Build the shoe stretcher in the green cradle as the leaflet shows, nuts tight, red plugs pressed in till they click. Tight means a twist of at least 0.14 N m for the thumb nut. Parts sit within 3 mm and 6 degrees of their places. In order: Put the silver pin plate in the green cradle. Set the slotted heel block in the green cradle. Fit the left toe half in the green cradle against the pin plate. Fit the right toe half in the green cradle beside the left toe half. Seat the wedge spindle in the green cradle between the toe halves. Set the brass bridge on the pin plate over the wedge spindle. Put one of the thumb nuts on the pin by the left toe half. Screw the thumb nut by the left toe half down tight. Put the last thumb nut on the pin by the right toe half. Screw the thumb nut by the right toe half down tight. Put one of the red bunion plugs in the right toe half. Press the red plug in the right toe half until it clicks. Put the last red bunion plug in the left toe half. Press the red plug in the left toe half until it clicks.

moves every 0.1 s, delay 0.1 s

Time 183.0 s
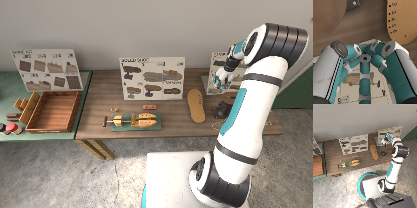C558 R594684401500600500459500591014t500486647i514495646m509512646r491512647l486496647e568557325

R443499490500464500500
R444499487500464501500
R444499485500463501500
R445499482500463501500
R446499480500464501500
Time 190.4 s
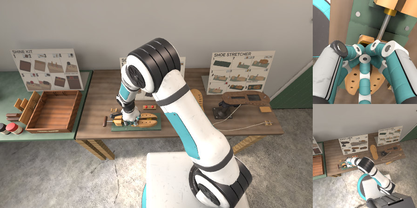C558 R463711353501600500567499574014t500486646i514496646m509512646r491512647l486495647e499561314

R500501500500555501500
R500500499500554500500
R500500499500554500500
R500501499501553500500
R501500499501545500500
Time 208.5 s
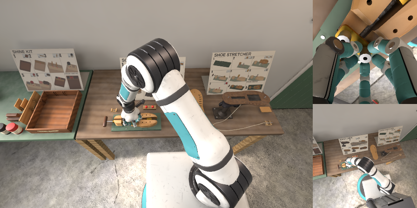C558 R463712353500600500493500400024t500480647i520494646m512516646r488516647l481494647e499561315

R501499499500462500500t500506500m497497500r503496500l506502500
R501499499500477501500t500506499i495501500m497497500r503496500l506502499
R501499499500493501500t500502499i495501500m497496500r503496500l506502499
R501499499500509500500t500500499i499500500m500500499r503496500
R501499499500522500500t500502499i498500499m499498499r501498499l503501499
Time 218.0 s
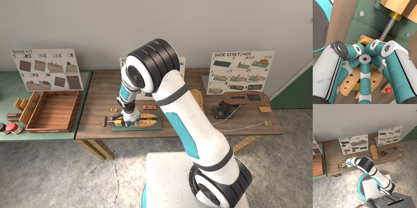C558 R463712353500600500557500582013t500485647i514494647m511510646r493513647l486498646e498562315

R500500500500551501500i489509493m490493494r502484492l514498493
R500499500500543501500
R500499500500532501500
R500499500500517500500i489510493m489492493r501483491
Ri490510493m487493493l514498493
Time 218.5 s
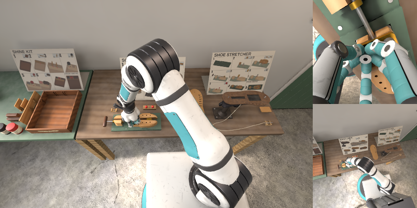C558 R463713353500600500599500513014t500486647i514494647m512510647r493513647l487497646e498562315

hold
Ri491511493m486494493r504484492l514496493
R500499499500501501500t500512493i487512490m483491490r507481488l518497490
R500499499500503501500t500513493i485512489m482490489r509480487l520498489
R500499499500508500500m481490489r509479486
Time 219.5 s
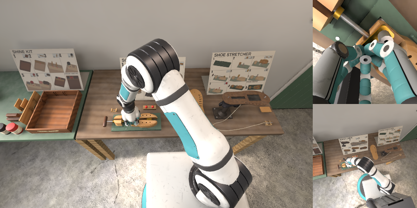C558 R463712353500600500597500474014t500487646i512493646m512511647r492514647l489492646e499562315

R501500498500525500500i490516491r507476486l513509491
R502500497500514500500t500512493i494515494m480490488r506475486l512512491
R502500497499505500500i493516493m480490488l514509490
Rt500510494m479490488l515507490
hold
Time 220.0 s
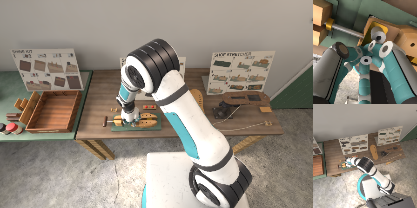C558 R463712353500600500586500449014t500489646i510493646m511512647r490513648l490492645e499562314

Rl516507490
Rm479490487
hold
hold
R501499499500500500500i493515493r510477485l516506489
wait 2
Rt500510494
R501499499500500500500
Rl516505490
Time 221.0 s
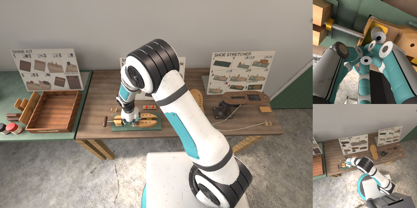C558 R463712353501600501586500450014t500488646i511494646m511512647r489513648l490492645e498562315

Ri494514494l515508490
Rl514509490
Rt500508495i494509495m485489490r510482488l510507492
Rt500502498i499504498m493496497r503492496l503503497
Rt500499500i501500500m500501500r499500500l498500500
Rt500498500i502501500r499500500l497500501
Rt500498500i503501500m500501500r499500500l497501501
Ri503501500m499501499r499500499l497501500
Rt500497499i505500500m500502499r498502499l496500500
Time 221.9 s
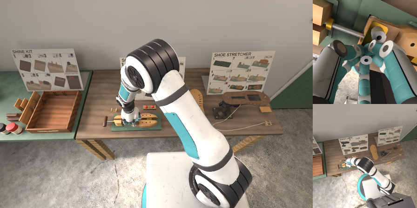C558 R463712353501600501586500450018t500486646i511493646m513513648r488515648l487493646e498562315

Rt500493500i509500500m501505499r497504499l494499500
Ri511500501m501506499r499503499l494500501
Rt500495501i512501502l495501501
Ri512502503m499501500r501500500
Ri512502503m499499500
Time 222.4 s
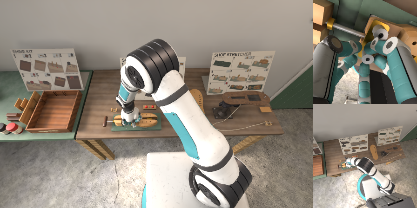C557 R463712353501600501586500450029t500479646i515492644m514519646r487517647l480493646e498562315

Ri513503503
hold
Ri514503504m499499500
hold
Rt500501500i515504505l500500501
Ri512502504r501499499
R504500501499501500500i505502502m499498499r502497499l502500499
R505500500499500501500t500504498i498503498m495493496r506493496l507502496
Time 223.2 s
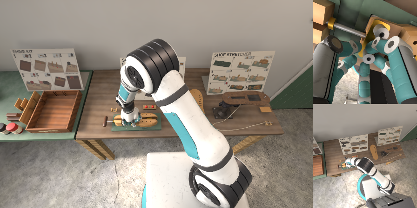C557 R463712353501600501587500450027t500479646i517492645m513518647r487517647l479493647e498562315

R504500500499489501500t500509496i491504495m492488493r509488493l513504493
R502499500499475500500t500512494i486504492m490486491r510486490l516505491
R500499500499464500500r508489492
R500499500500458500500t500507496i489502495r509491493l511505494
R500498499500455500500i490499495m495490494r511493493l509507494
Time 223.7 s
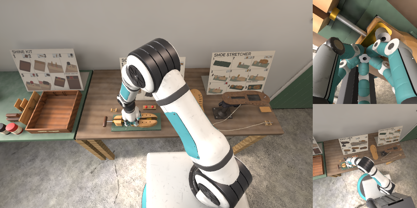C558 R464712353500600500598500480013t500484644i515498643m507512643r489510644l487494643e499562315

R500498499500453500500t500505497i490497496m498490495r512494494l508509495
R500498500500453500500i490495495m501489495r512496494l506510495
R500498500500454501500t500504498i489494496m502488496r512498495l505509496
R500498500500458501500i490493496m504488496r512500496l503509497
R500498500500465500500i487493495m504486495r513499495l505510496
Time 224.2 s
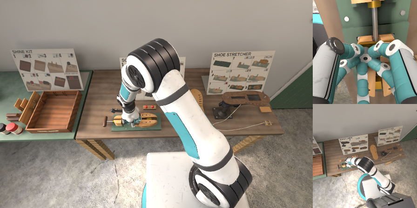C558 R464712353500600500580500560013t500485644i516499643m504514643r489508643l488494643e499562315

R500499500500479500500t500506496i485496492m501485493r513496493l507508494
R499499499500492500500t500507496i485499492m498486493r510494494l508504495
R499499499500500500500i486504492m496488493l509499495
R499499499500504500500i487506492m495489493r506491494l509497496
R500499499500512500500l509497496
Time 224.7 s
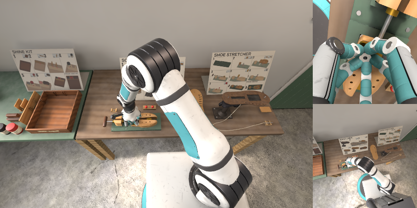C558 R464712353500600500556500583013t500484644i514492644m509511644r494512643l487500642e499562315

R500500499500520500500i488507492l509496496
R500500499500525501500
R499499499500528501500i488508492r506491494l510496495
R499499499500529500500
R499499500500528500500i488509492m494490493r505491494l510494495
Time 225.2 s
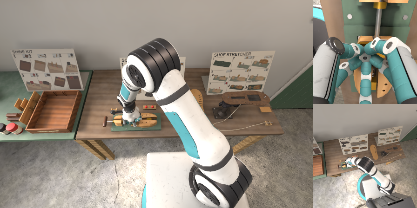C558 R464712353500600500581500558013t500484644i515492644m510511644r494512644l487499643e499562315

R499499500501519500500
hold
Ri488509491r505491494l511493495
hold
hold
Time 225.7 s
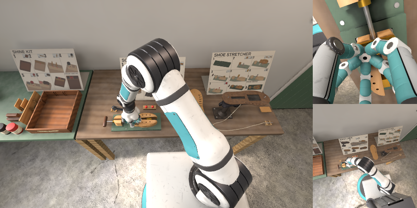C558 R464712353500600500594500535013t500484644i515494644m509511644r493511644l486498643e499562315

R501499499500500500500i487510491r505491494l511493495
hold
hold
hold
R501499499500500500500m494490493r504491494l511492495
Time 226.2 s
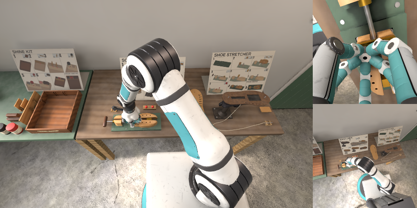C558 R464712353501600500593499536013t500484644i516495644m509511643r493511643l487497643e499562315

hold
hold
Ri486505491r505492495l509500496
Rl506507496
Rt500504498i492502496m497494497r503495497l503504498
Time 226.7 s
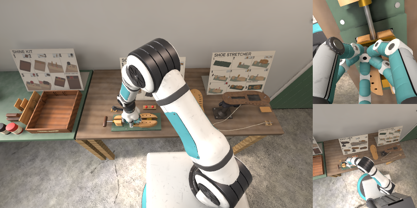C558 R464712353501600500593499536013t500484644i515497643m508511643r492511644l489489643e499562315

Rt500500499i499501500m500499500r500499500l500500499
Rt500499500i500501500m500499500r500499500l500499500
Ri500501500m500499500r500499500
Ri499501499
hold
Rt500501500m499499499r501499499
Rt500502500i498501499
Rm499498498
Rt500499500i501500499m501501499r498501499l498499500
Rt500498499m501502499r498502499
Rt500498499m502502499r498502499
Ri501500499
Ri501500500
Rm500500501
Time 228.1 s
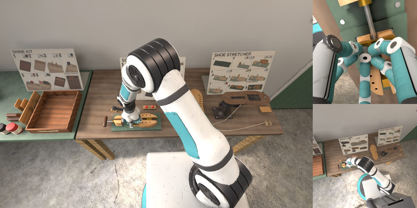C558 R464712353501600500593499536020t500480644i519497643m511514643r490514643l486487643e499562315

R500494500500501501500i501499501m501501501r499501501l498501500
R499485500500502501500t500497501i502498502m502503502r497504502l495503501
R501478503500503500500t500498502i502496503m502503503r497503503l494506503
R505476508500503500500t500497502i503497502m502503502r498503502l495505502
R511478517500504500500t500502500i496500499m497497499r502497499l503505499
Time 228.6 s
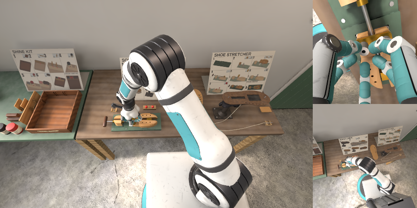C558 R464707354500600500594500534025t500479645i520495645m512517645r488516645l482490644e501558313

R516483527500507500500t500500501i499500501m499500501r500500501l499501501
R521488536500510500500t500502499i496501499m498497499r502498499l503501499
R525493542500512500500t500499501i502499502m502502502r498502502l497499502
R526498544501512500500i501499501m501501501r499501501
R524504540501511500500t500499501
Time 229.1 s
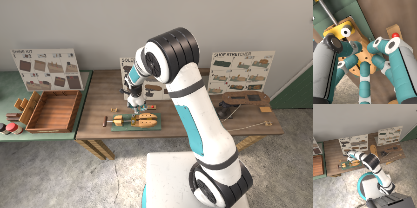C558 R474699372500600499599500517025t500479646i519494646m512516646r488516646l481494646e509557318

R520509533500509500500
R515515524500506500500
R510517516501504499500
R505516507
R502511502501501500500
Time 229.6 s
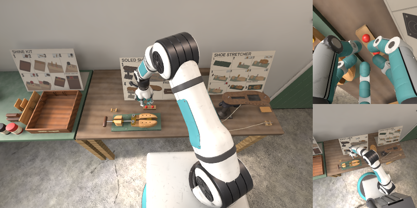C558 R482707386500600499600500504027t500478647i520493647m513517647r487517646l480493647e512565327

hold
hold
hold
hold
R501508498
R501517498
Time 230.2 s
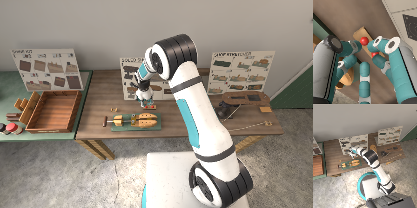C558 R482709386500600500600500504027t500478647i520493647m513517647r487517646l480493647e512567329

R501523498
R501522499
R501518499
R501512499
R501506499
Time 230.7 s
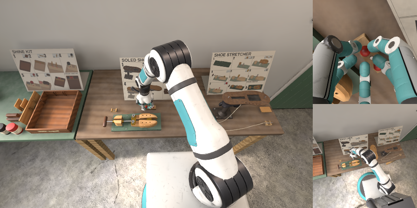C558 R482720386500600500600500504027t500478647i520493647m513517647r487517646l480493647e510575332

hold
hold
Rt500502500i498501500m499499500r501499500l502501500
Rt500505500i495502500m497496500r503496500l505502500
Rt500501500
Ri495502500m497496500r503496500l505502500
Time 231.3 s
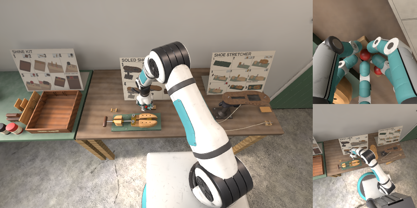C558 R482721386500600500600500504023t500479647i518494647m511515647r489515647l482494647e510576333

Rt500499499i499500499m497496500r503496500l505502500
Rm497496500r503496500l505502500
Rt500499500m500499500r503496500l500500499
Rt500503499i492502497m497496497r502497497l504502497
Rt500507497i489504495m494493494r505493494l509503494
Rt500509496i486505493m491490492r507491492l512504493
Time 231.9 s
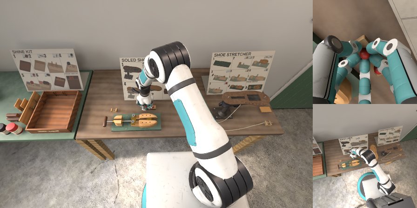C558 R482721386500600500600500504017t500479646i516495646m510512647r492511647l486495647e510576333

hold
R500499499l512504493
R500498499
R500493499
R500488499
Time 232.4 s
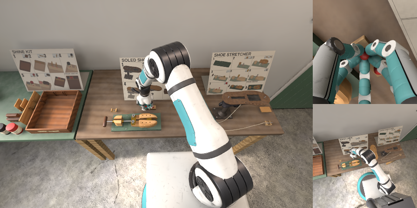C558 R482721386500600500600500504012t500484644i514495646m508511646r492510645l487495646e510576333

R501486500i487504493l512505493
R501489500
R501494499m493491494
hold
hold
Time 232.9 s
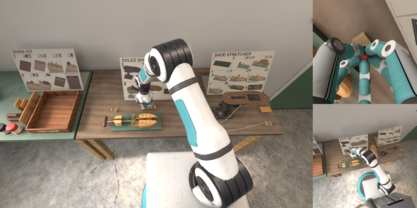C558 R482716386500600500600500504012t500484644i514495646m508511646r492510645l487495646e510572331

hold
R500492494t500503499i488505493
R500484486500499500500
R498476477500497500500
R497473470500495500500
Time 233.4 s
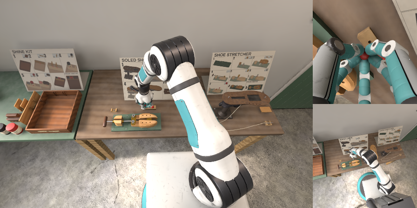C558 R482712382500600500600500505012t500484645i514495646m508510646r492510645l487495646e511569329

R496474466500494500500
R496478463500494500500
R496483462499495500500
R496488463499495500500
R497496467499496500500
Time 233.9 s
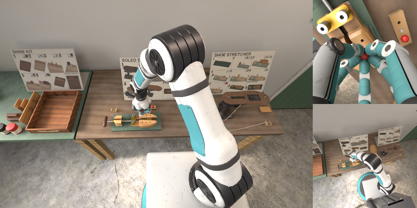C558 R479701364500600500599500515012t500484645i514495646m508510646r492510645l487495646e511555317

R498503472500496500500
R499511480i487505493r507492495l512506493
R499516487499498501500
R500516493
R501511497t500503498r507492494
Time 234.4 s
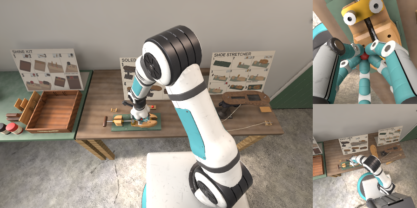C558 R478706353500600500598500521012t500484645i514495646m508510646r492510646l487496646e508553313

R501505499
R501501499
Ri487506492
hold
R501499499501500500500
